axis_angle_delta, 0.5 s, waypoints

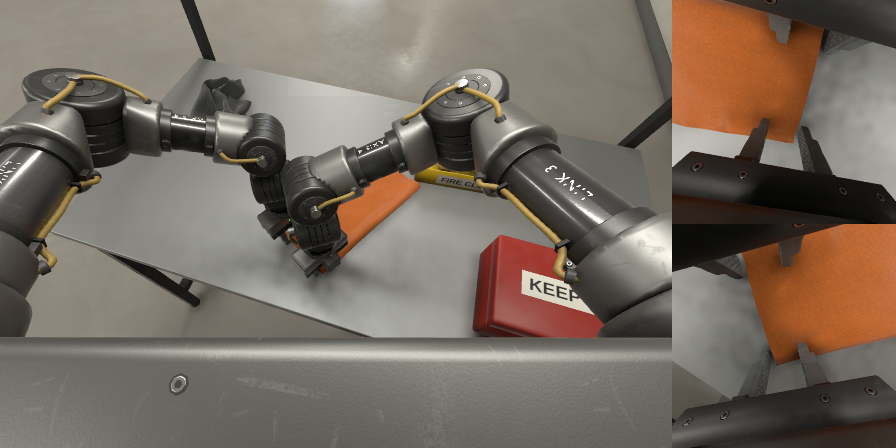R 374 31 14, 5 -1 -100, 67 -74 5, 38. L 455 102 14, 1 -5 -100, -66 75 -5, 41. Base. Head 0 61. Camera 115 0 672, 48 0 -87, 0 -100 0

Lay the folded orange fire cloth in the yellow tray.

right position: 0.3 -0.3 0.0; rotation: 0.71 0.01 0.70 0.3; gripper: 2.9
left position: 0.3 -0.2 -0.1; rotation: 0.46 0.88 0.07 0.1; gripper: 2.6
base: 0.0 0.0 0.0
